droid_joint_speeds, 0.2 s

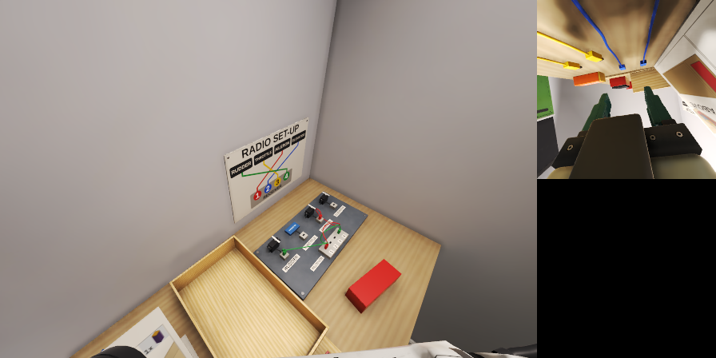R joints -37 77 -127 85 115 -104 34, 507 282 74, -3 -87 -48, 100 -3 0, 61. Torso joints 520. Base. Head -45 38. Camera 504 135 654, 56 -55 -61, -70 -71 0

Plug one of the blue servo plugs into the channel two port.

[0.19, -0.02, -0.09, 0.33, -0.12, 0.14, 0.10, 0.74, 0.000, 0.000, 0.000, 0.00, 0.00, 0.00]
